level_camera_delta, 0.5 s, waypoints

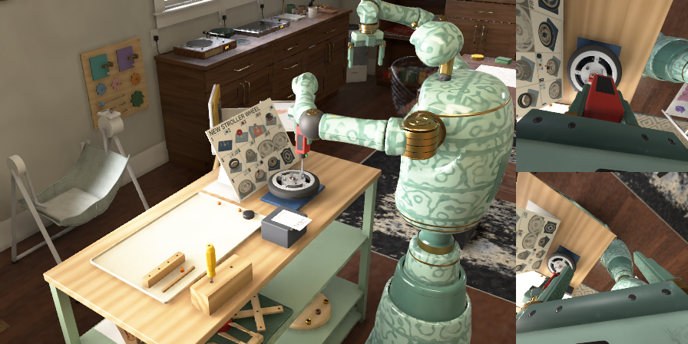R 397 600 1978, 0 100 0, 98 0 20, 110. L 144 816 1765, -1 100 0, 79 1 -62, 42. Base. Camera 1050, -1 47 88, 100 3 0

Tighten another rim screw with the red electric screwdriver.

R499500501500500500500 L499502500501484500490 B500500500
